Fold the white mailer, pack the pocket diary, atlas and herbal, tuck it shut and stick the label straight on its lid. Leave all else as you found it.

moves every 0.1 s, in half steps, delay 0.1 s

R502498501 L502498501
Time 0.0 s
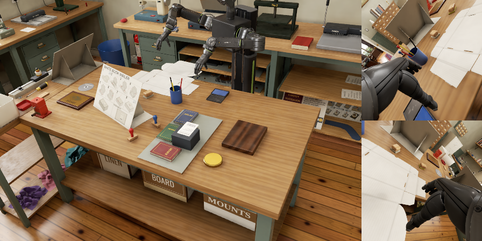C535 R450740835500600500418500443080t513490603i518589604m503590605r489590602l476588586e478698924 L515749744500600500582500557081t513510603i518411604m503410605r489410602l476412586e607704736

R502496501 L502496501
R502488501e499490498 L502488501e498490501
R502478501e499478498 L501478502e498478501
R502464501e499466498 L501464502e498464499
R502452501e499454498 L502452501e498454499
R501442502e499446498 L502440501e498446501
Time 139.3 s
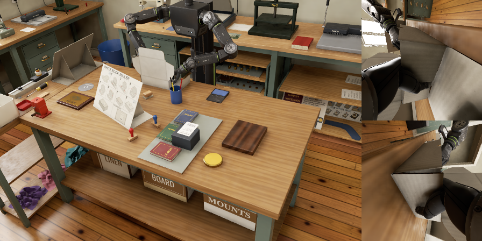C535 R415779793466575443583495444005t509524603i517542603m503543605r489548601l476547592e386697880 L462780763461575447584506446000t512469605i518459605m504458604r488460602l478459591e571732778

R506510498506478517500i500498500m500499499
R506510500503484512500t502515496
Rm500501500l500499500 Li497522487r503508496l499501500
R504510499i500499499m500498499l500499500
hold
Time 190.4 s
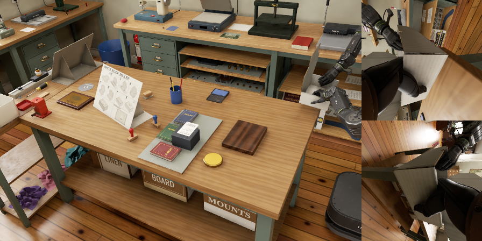C535 R701759686448576538447506415003t513526604i516543606m504542604r490541601l477540592e784686733 L670759638442574535446498416004t505473603i517457605m502457607r489456602l477455591e675720530

Ri500489495m500489493
Ri503491496l502498499 B500503500
B500507501
Ri500489495 B500513500
Ri498487494 B500518499
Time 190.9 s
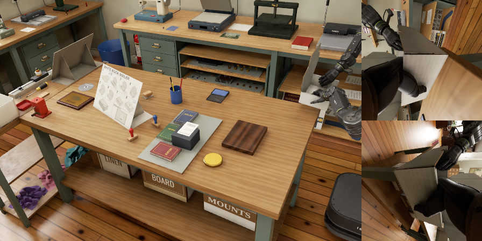C535 R700759685448576538446506416003t513526604i519543605m504542604r490541601l477540592e783685730 L669759636442574535446498416004t505473603i517457605m502457607r489456602l477455591e672720528

B500523499
B500527500
B500532500
B500537499
B500541499
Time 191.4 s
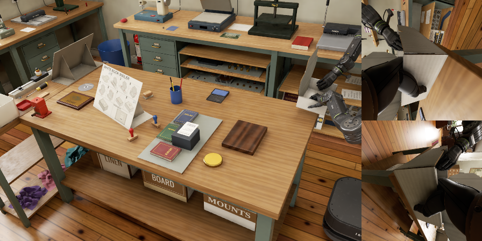C535 R692759672448576539446506416003t514526604i520543605m504542604r490541601l477540592e775686717 L661759624442574535446498416004t505473603i517457605m502457607r489456602l477455591e664720516

B500545499
B500549499
Ri496486494l502498499 B500553499
B500556499
B500559499
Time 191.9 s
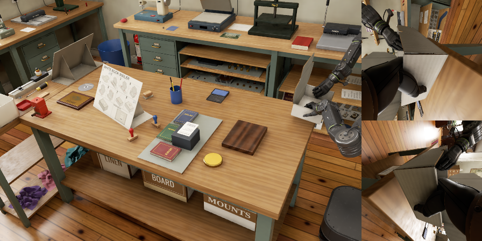C535 R677759651448576539446506416003t513526604i519542606m504542604r490541601l478540592e760686695 L646759602443574536445498416004t505473603i517457605m502457607r489456602l477455591e649720494

B501562499
B501565499
B500568499
B500569499
B500571499
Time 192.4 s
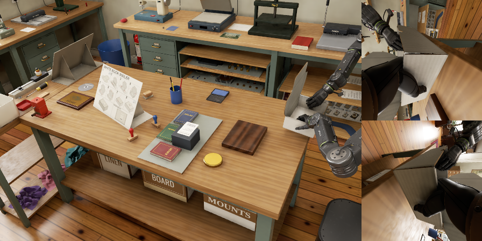C535 R658759622448576539445506416003t513526604i519542606m504542604r490541601l478540591e742686667 L627760574443574536445498417004t505473603i517457605m502457607r489456602l477455591e629720466

B500572499
B500573498
B500574498
Lt499476490i498519490m502510495r500502499 B500574499
B500574499
